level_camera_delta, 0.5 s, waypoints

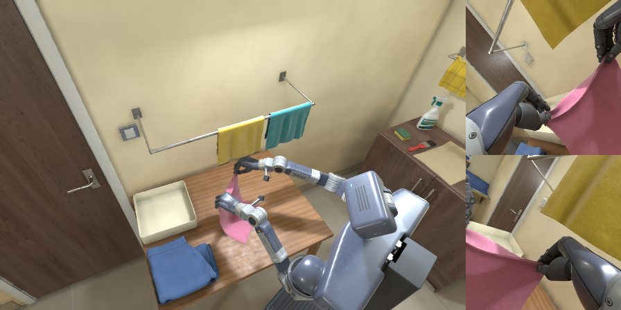R 21 1123 959, -58 81 9, -76 -58 29, 0, tips 18 44 125, 21 55 127, 4 50 127, -13 47 121, -28 49 109. L -54 1126 770, -45 81 37, 65 58 -49, 1, tips 16 -38 124, 22 -53 126, 4 -54 126, -12 -47 122, -28 -49 109. Base. Camera 2159, 0 72 70, 100 0 0

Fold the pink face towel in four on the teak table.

R471551513500500500500t503538478i498474488m501487493r500500500l500500500 L467550515500500500499t505461479i497525488m500511494r500500500l500500500 B500500500
